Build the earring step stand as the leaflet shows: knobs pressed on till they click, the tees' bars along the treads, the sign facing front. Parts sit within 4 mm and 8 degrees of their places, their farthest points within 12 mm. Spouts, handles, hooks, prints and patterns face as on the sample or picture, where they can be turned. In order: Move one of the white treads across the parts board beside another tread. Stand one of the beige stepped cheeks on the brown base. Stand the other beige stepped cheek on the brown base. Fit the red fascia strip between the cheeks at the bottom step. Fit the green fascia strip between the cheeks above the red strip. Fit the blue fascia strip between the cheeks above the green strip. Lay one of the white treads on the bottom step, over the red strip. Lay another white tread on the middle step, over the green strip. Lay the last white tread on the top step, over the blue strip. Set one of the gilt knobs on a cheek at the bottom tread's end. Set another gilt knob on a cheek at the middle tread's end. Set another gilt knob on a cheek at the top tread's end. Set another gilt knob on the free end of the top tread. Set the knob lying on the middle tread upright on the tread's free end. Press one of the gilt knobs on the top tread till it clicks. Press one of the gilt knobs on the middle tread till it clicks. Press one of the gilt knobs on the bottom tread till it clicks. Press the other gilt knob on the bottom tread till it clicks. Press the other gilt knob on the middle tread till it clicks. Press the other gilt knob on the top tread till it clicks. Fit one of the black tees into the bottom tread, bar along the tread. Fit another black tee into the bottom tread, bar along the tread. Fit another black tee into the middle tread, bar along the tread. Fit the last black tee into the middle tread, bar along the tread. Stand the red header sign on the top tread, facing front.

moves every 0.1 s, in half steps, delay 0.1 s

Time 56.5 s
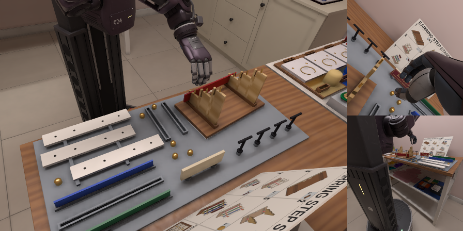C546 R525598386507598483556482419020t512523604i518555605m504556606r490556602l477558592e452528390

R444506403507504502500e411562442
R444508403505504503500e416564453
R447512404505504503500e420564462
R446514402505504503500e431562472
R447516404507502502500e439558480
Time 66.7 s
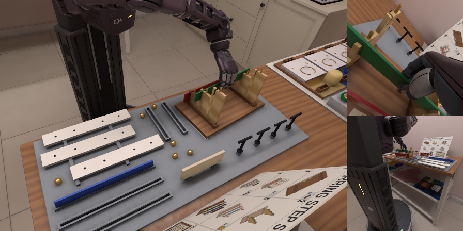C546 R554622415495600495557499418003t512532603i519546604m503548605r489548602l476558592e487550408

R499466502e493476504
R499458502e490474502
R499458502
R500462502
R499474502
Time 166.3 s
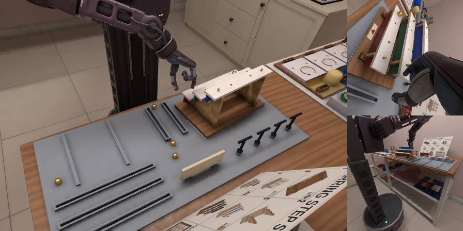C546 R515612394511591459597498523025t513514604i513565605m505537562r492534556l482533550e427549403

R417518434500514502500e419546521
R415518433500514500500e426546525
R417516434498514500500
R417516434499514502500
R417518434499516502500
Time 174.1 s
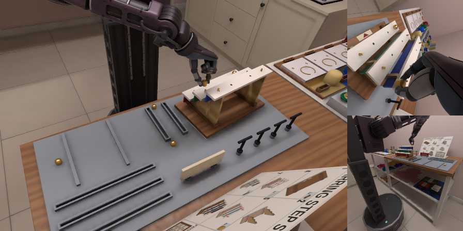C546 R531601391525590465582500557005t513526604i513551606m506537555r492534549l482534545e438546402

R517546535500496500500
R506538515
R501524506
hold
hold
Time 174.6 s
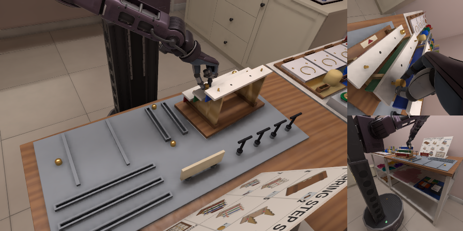C546 R534610397525591466581500559005t513526604i513551606m506537555r492534549l482534545e444546401

hold
R500502502501500498500
R502506500505500497500
R502510500
R500514502
R501514504500500498500
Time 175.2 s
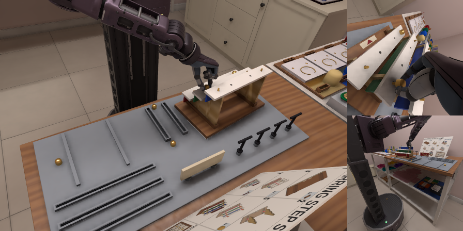C546 R534612397527591468581497559005t513526604i513551606m506537555r492534549l482534545e443549400

R501514504
hold
R500504502
Rt502510497i501491497r499501499l500501499
Rt503512497i502489497m500501499
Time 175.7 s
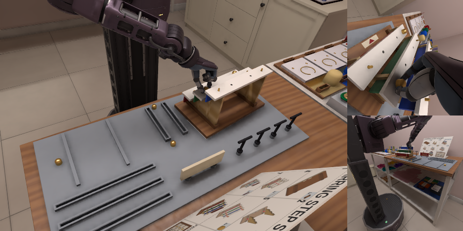C546 R534614397528591468581496559005t512526604i513551606m506537555r492535549l482534545e443550400

Rt502509498i501491498l500500499
Rt500503499i500497499m500499500r501500500l500499500
R502502501t500498500i500501500m500499501r501499501l500499501
Rt500496500i500503500
Rt500495500i499505500
Rt501485500i500515499m500499502r500500502l501499502
Rt501483500i500516498m500498503
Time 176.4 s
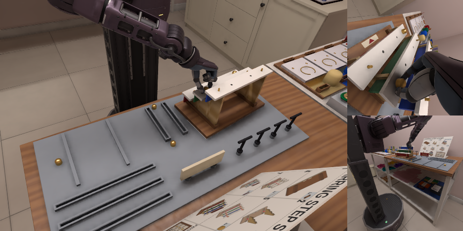C546 R534614397528591468581496559009t512524604i513554606m506537555r492534549l482534545e444550400

Rt501483500i500508499m500500506r499500502l501499502
Rt501488500i500501500r499500502l500500501
Ri500497501m500501504l500500501
Rt501501500i500498500r500500502l500500501
Rt500506500l500500501
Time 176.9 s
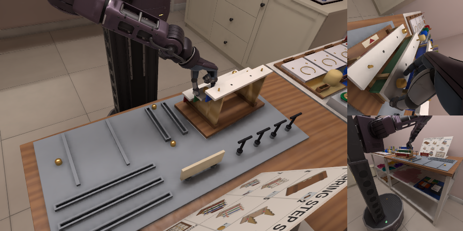C546 R534614397527591468581496559034t512504604i512567605m506536561r492534552l482533547e444551400

Rr500500503l500500502
Rt500506500l500500502
Ri500496500r500500501
Rt501510500i501490499m500500498r500500498l500500499
R501496504t501515498i502485497m500500497l501500498
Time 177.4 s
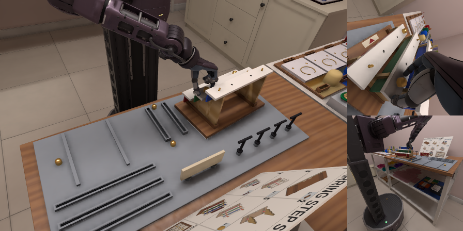C546 R534614397527591468581496559028t513510604i512564605m506536562r492534555l482533550e444551400

R501484504t500502500i500504500m500500501r500500501l500500501
R501470504i499508501
R500462502l500500501e494478508
R500466502i500503500e496480507
R500480502e497492503
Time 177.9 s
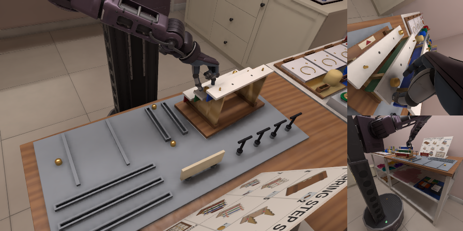C546 R534609397528591468581496559024t513514604i512565605m506536562r492534556l482533550e443548401

Re498500500
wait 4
R501500504
hold
hold
B499501500
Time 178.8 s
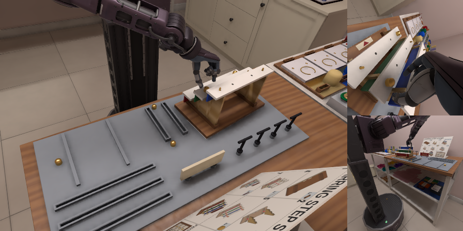C546 R534607397527591468581496559025t512514604i513565605m506536563r492534556l482533550e442547401

B495508500
B487521500
B480534500
B476539500
B478535500
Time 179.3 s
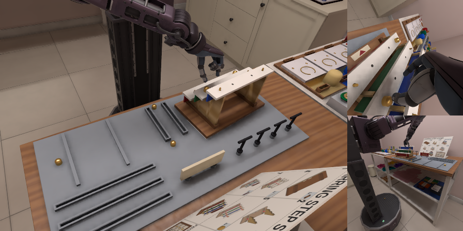C546 R540607408528591468581496559025t512514604i513565605m506536563r492534556l482533550e447546410

B485524500
hold
hold
B500500500
hold
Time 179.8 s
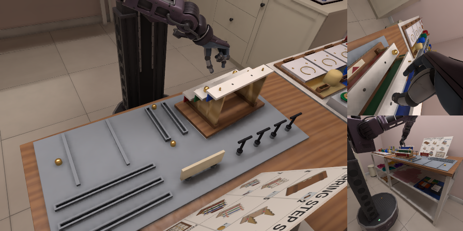C546 R544607416528591468581496559025t512514604i513565605m506536563r492534556l482533550e452547421

hold
R502498508
R487504497502506500500
R471510493502514501500
R457514492504524501500e468482510
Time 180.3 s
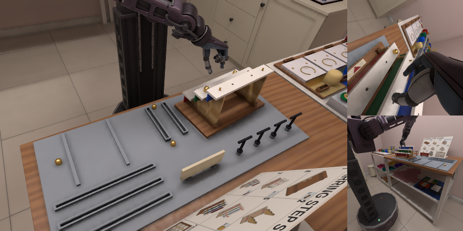C546 R543608416527591468582496556025t512514604i513565605m506536563r492534556l482533550e452547421

R446518491507532502500e457484511
R439520489507536502500e455490511
R439522487507536502500e451502508
R443524488509536502500e445522504
R446524489509538502500e438548499
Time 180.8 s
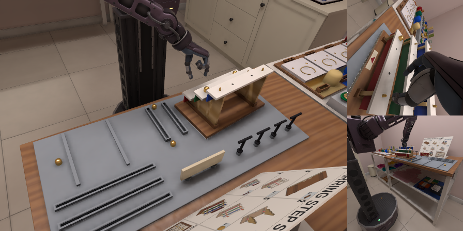C546 R528613413516593467595494530025t512514604i513565605m506536563r492534556l482533550e441544424

R450524488507538502500e438560499
R450522488507540502500e445558504
R452522489507538502500e454544507
R456522490507538502500
R460522489507538502500
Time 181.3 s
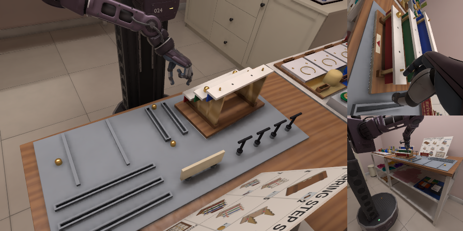C546 R513619409503596471600495495025t512514604i513565605m506536563r492534556l482533550e427557424

R458524490507536502500
R448536489507534502500
R436550485507532502500
R436562485507532502500
R448566489507532502500
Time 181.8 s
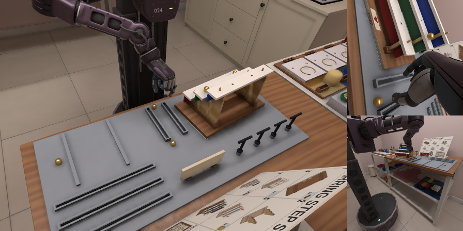C546 R499630406494597478593498464025t512514604i513565605m506536563r492534556l482533550e418564428

R469556493504524501500
R489540499502514501500
R500520502500506502500
R502506501500502500500
hold
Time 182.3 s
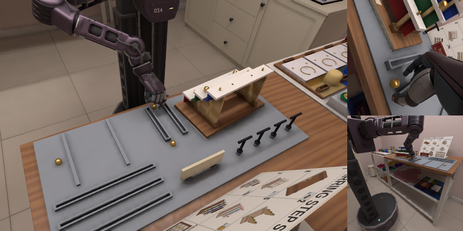C546 R493641405490598483586500449025t512514604i513565605m506536563r492534556l482533550e416571428

hold
R501504506t500505500i500495500
R504512509498500500500
R504518507t500505500
R503518503t500504500i500496500e509504494
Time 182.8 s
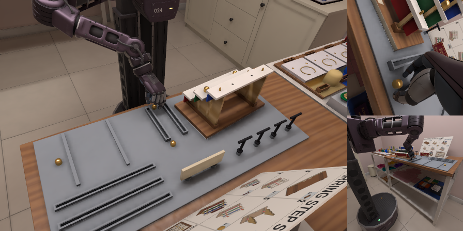C546 R494642405490598482586500449019t513518604i513561605m506536563r492534556l482533550e416572428

Rt500504500i500496500
R500504502i500496500
Rt500504500i500496500
R500504500500502502500t501505500i500495500
Rt501506500i500495500
Rt501506500i501494500
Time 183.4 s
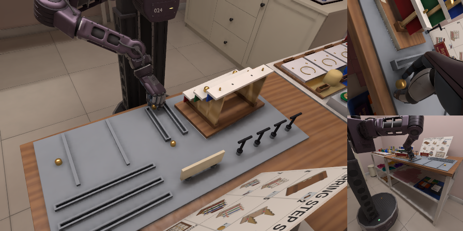C546 R494644406490598482586500449014t512521605i512558606m506536563r492534556l482533550e417572427

Rt500505500i501494500
R496500501t500505500i501493500
R498484500500496502500t500505500i501491499
R502462501500490500500t500502499i500495498
R518434506500482500500t501509497i501492497m500500499r500500499
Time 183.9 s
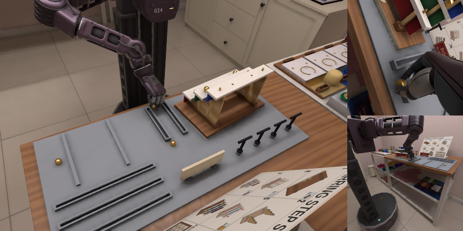C546 R494643405489598482587500450005t512527605i513553606m506536563r492534556l482533550e417571428

R536418512500474500500t502515495i502487496m500500497r500500497l501500498
R556420517500470500500t502517494i503484495
R569428520500468500500m500500497l501500498e543448483
R573444521500466502500m500500497r500500498l501500498
R577454520500464502500i502484494r500500498
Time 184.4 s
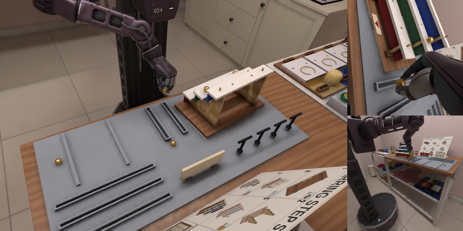C546 R504624408494598480596500471003t513528604i514552606m506536560r492534553l483533548e421561426

R582462523502464500500t502515495m500500497r500500498l500500498
R589464525501462498500
R598468527500464498500m500500497r500500498l500500498
R602470528500464500500e594476487
R602474530500466500500e595484491
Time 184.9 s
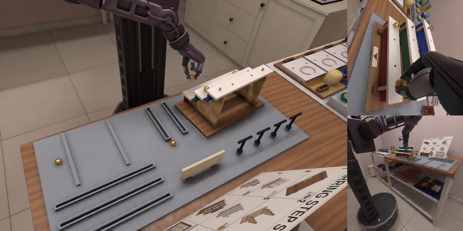C546 R527614414501598479600500504004t513528604i514552606m506537555r492534550l482533545e440552421

R602476528500464498500m500501498r500501498l500501499e591500493
R598482527500464498500
R591484526500462500500
R583486525500462500500
R576488522500464498500
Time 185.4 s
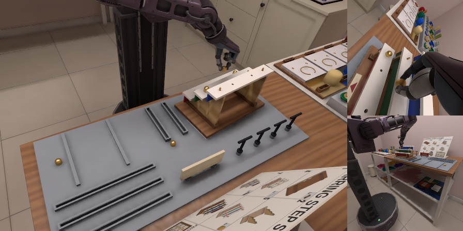C546 R553608421507598481593501537004t513528604i514552606m506538553r492535548l482534544e465553420

R578494522500472498500r499501499l500501499
R578500522500480498500e579518519
R558512518498486500500
R534520512498490500500
R514516505
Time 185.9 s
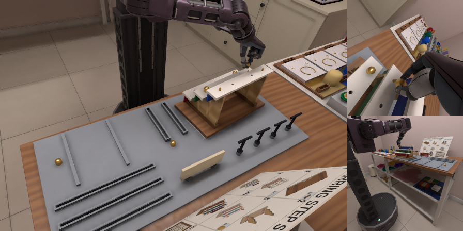C546 R573608426511598483582501557004t513528604i514552606m506538553r491536547l482535543e485560423

R502506501500500498500
hold
hold
R505502505501500498500t504515494
R508508508503500495500
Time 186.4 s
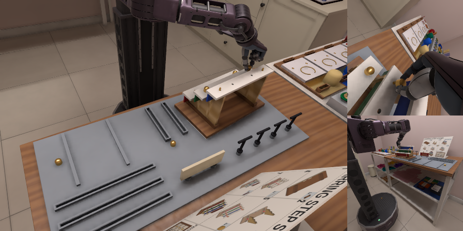C546 R575610426512598483581500559004t513528604i514552606m506538553r491536547l482535543e486562423

hold
R501502504
R500506502t500515495
R500512502
R501516504
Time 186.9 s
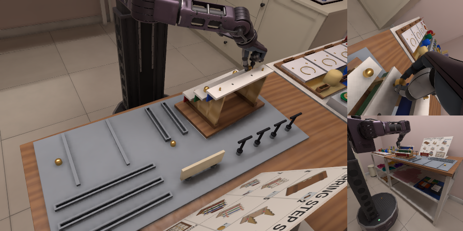C546 R576611427514598484581498559004t515528604i514552606m506538553r491536547l482535543e486563423

R501514504
R501508504
hold
hold
R500502502t501508498i501492498
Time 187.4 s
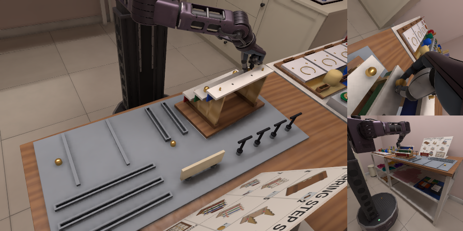C546 R576614427514598484581497559004t513528604i514551606m506538553r491536547l482535543e487565423

R500498502t501500500i501500500
R496482499500504500500t500498500i500502500
R488464495498506500500t500496500i500504500
R462456481498510500500t499490500i499510499m500499502r500500501l500500501
R434460467498514500500t499487500i499512499m500499506r501497503l500499504e434462484
